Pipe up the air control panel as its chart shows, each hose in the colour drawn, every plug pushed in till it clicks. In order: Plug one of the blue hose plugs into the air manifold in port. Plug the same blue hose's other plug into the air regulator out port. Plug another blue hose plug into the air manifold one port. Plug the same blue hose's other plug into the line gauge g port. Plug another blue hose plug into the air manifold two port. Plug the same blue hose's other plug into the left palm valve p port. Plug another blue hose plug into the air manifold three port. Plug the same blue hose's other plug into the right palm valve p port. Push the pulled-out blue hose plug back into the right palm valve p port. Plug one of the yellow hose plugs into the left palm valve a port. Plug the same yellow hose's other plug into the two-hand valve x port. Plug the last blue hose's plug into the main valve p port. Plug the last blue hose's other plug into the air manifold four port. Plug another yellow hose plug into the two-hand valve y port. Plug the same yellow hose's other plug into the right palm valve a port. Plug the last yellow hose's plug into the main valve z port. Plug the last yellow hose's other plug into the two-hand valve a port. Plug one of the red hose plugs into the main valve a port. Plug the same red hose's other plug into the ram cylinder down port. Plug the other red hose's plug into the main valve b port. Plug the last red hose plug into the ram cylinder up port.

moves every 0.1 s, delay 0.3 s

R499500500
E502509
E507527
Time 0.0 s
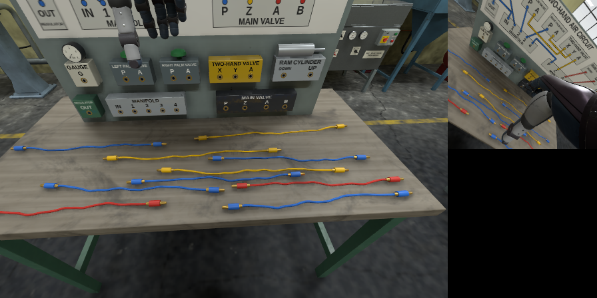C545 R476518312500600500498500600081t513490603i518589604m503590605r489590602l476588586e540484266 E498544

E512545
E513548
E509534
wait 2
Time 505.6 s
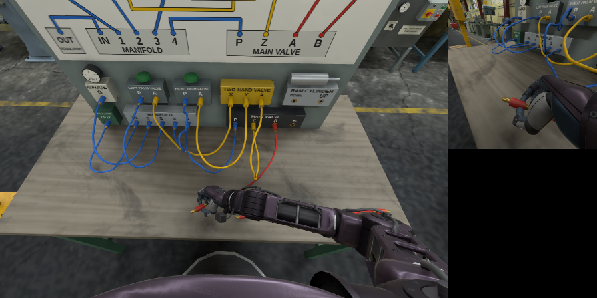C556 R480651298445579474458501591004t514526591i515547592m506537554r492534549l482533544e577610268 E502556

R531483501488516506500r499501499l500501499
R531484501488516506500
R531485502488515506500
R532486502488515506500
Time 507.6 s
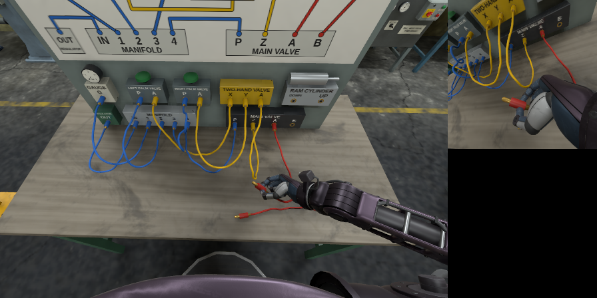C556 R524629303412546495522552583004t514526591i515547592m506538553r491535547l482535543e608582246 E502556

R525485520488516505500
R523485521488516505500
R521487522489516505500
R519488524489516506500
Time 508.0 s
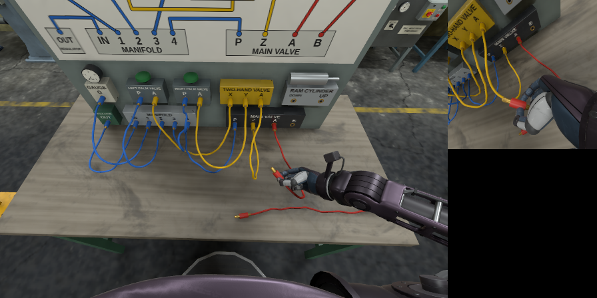C556 R535623310408539507533567567004t513526591i516547593m506538553r491536547l482535543e611572244 E502556

R516489526489516506500
R514490528488515506500
R512491530488516506500
R509492532488516506500
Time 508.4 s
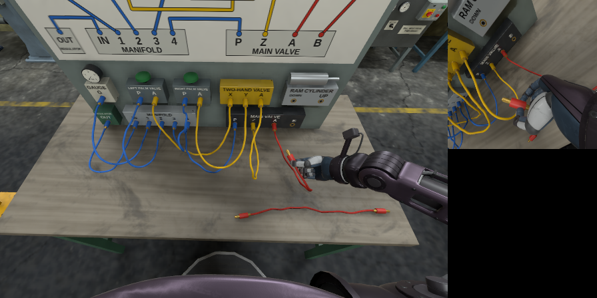C556 R543618319409534522541578547004t513526591i516547593m506538553r491536547l482535543e612568245 E502556

R507493533489516505500
R506495534489516505500
R505496535489516505500
R504496534489515505500e487511528
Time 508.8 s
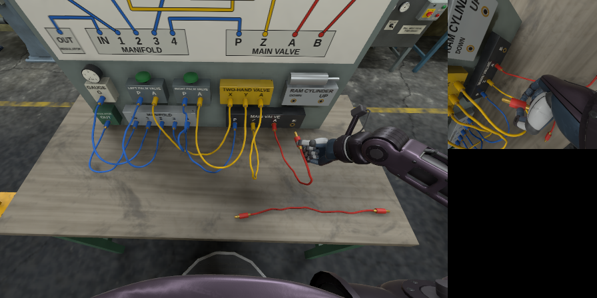C556 R548615332412531536541588524004t513526591i516547593m506538553r491536547l482535543e610572250 E502556

R504497534489514505500
R504500534490513505500
R502503533492512504500
R501506532494510503500
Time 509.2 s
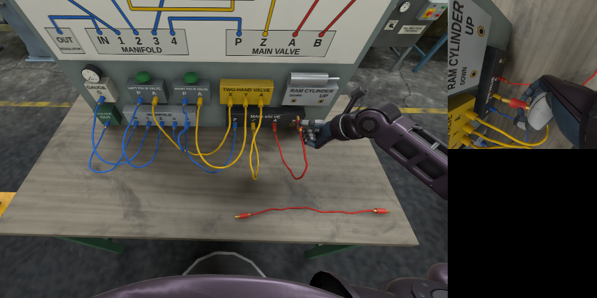C556 R551613346419531549537593501004t513526591i516547593m506538553r491536547l482535543e605578261 E502556

R500507530495508502500
R499505519
R499502507
hold
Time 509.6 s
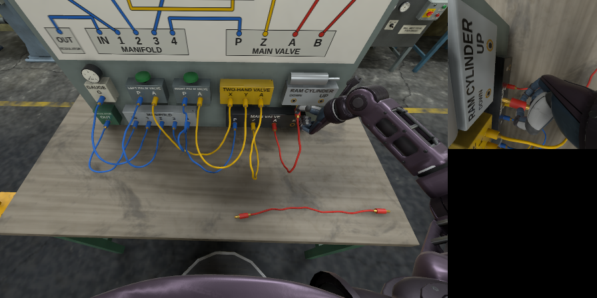C556 R553615359425533557530594486004t513526591i516547593m506538553r491536547l482535543e599582272 E502556

hold
hold
R497501502
R496503504
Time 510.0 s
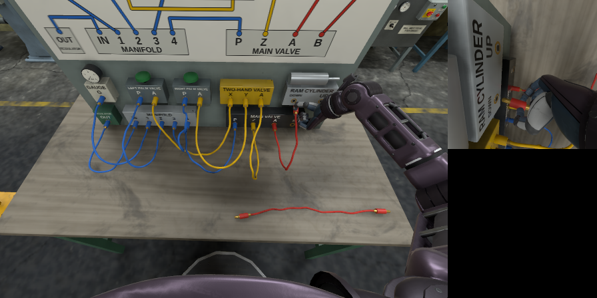C556 R553616363426533559529594484004t513526591i516547593m506538553r491536547l482535543e595583276 E502556

R497502506
R498500506
R499499507
R499499507
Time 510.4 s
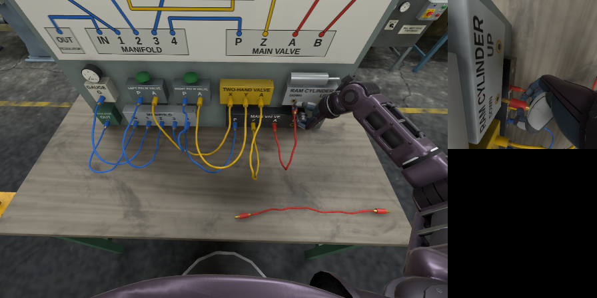C556 R552617364426533559530594484004t513526591i516547593m506538553r491536547l482535543e595583277 E502556

hold
hold
hold
hold
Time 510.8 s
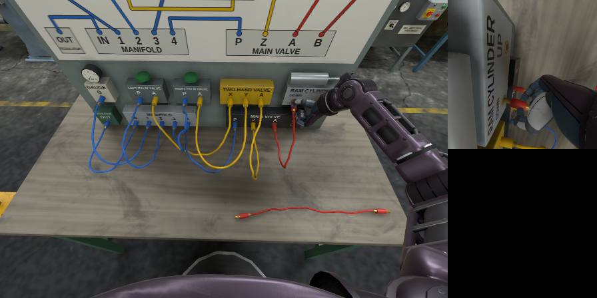C556 R552617367426533559530594484004t513526591i516547593m506538553r491536547l482535543e593584279 E502556

hold
R501499501
R503498501
R504497502499500500500
R505497503499501500500
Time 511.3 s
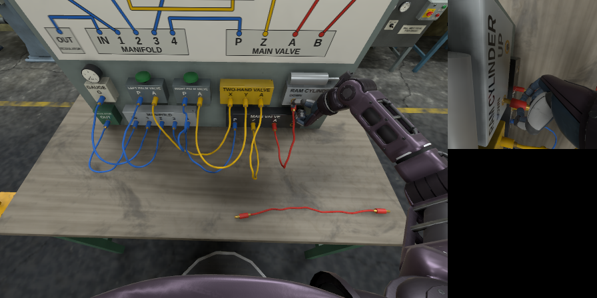C556 R552617367426533559530594484004t513526591i516547593m506538553r491536547l482535543e592584279 E502556

R503498505
R502498506499501500500t507526482i507474478
R501498509498501500500
R501498509498501500500
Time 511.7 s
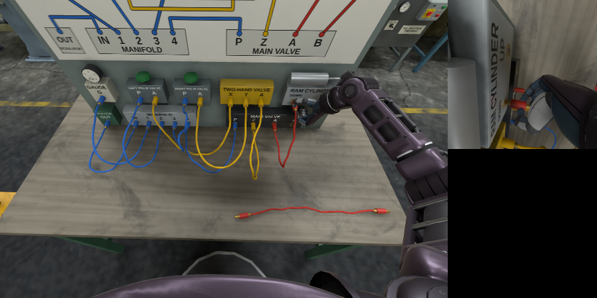C556 R554616368426534558529594483004t511526591i516547593m506538553r491536547l482535543e593583280 E502556

R501498510498501500500
R500498511497501500500
R500499511497502500500e494493510
R500499511497502500500e496491509
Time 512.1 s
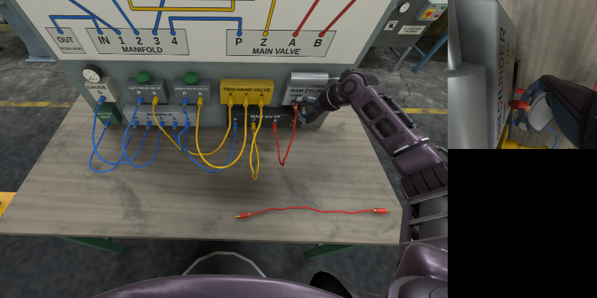C556 R554616370427535558529594480003t510526591i515547593m506538553r491536547l482535543e591583283 E502556

hold
hold
hold
R501500501504499500500
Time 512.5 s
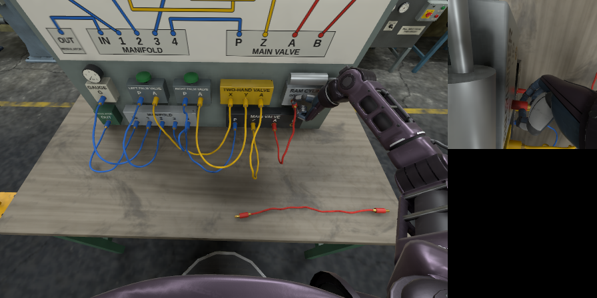C556 R554616372427538557529593475003t509527591i515547593m506538553r491536547l481535543e589581286 E502556

R500500496506498499500
R500499495505499499500
R500499495
hold
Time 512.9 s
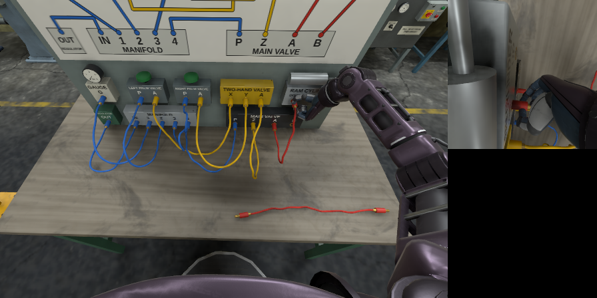C556 R554616372427537558529593476003t509527591i515547593m506538553r491536547l481535543e590581286 E502556

hold
Rt507526482i506475479
Rt506520487i505481485m500499502r500500501l500500501
Rt504506495i501498495m500500505r500498505l500499503
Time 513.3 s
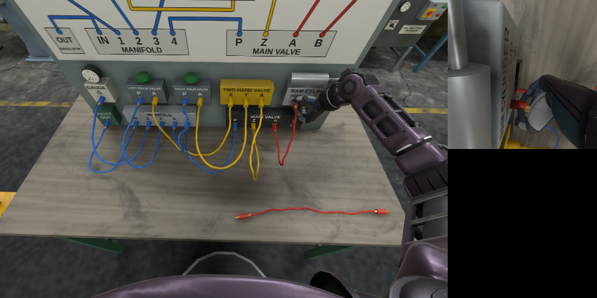C557 R554616369427535559529594481004t511526592i515547593m506538553r491536547l482535543e592581282 E502556

Rt503494498i499512498m500498507l500498506
R501500496500500500500t502492499i498513498m500499507r500499506l500499504
Rt501491500i498512499r500500505l500500503
Rt500496500i499505500r500499503l501500503
Ri500500501r500500501
R500498499t500501500
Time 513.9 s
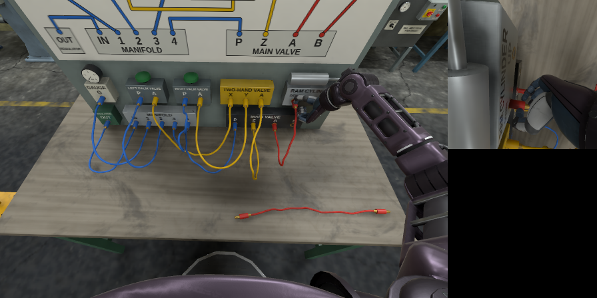C556 R554616369427535559530594481012t514522590i515556591m506536560r491534552l482533547e592581282 E502556

R509493491501499500500l500500501
R517488483502498499500
R517483474504494497500
R510480469507490494500
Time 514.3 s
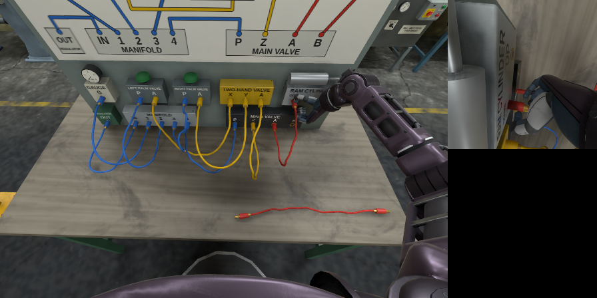C556 R554616369427535559529594481018t514518590i514561592m506536562r492534555l482533550e592581281 E502556

R502481466509487492500l500500499
R497482466511485492500
R494486467511484492500
R491490468511484491500
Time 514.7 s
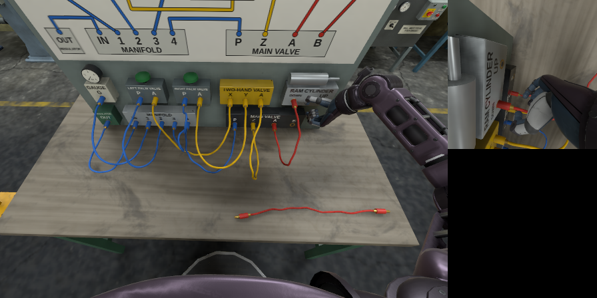C556 R560610360424535555534593488017t514518590i514560592m506536562r492534555l482533551e600578273 E502556

R489494469511485491500
R487497470511484492500
R486501470511484492500
R486505472511484491500
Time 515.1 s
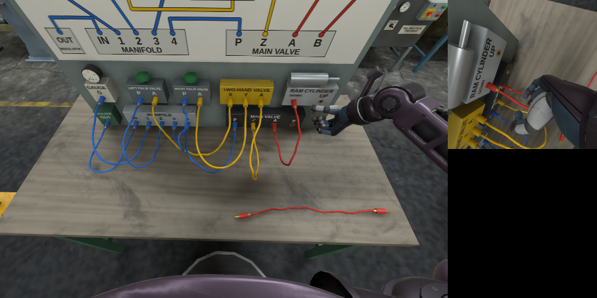C556 R559605347418537544546588510017t514518590i514560592m506536562r492534555l482533550e607573262 E502556

R486509472511484491500
R486512473511484491500
R486514473511485492500
R486515474511485492500
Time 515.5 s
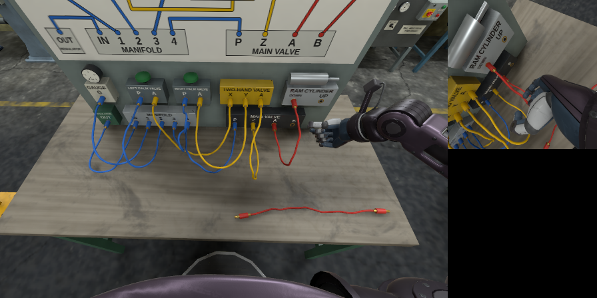C556 R553605335415541532551579534017t514518590i514560592m506536562r492534555l482533550e611568253 E502556

R486517474511485491500
R487518475511485491500
R487519476511484491500
R487520476511484491500
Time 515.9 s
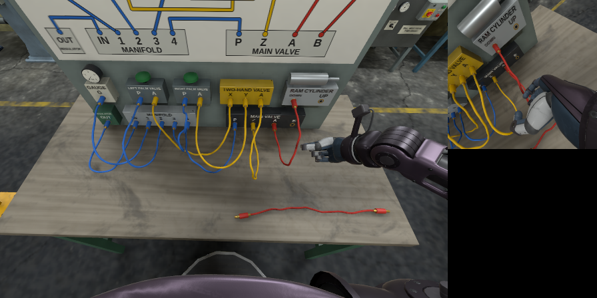C556 R548611324415547521550566556017t514518590i514560592m506536562r492534555l482533550e613564247 E502556

R486521477511485491500
R486521478511485492500
R486522479511485492500
R486522480511485491500
